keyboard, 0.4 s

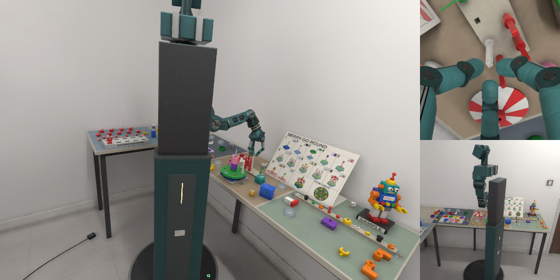R 324 471 1220, 0 100 -1, -91 0 42, 17, tips 0 -17 153, 14 8 153, -15 8 153. Base. Camera 1391, 3 32 95, 100 -9 0

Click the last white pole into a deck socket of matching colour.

> d1 f26 s1
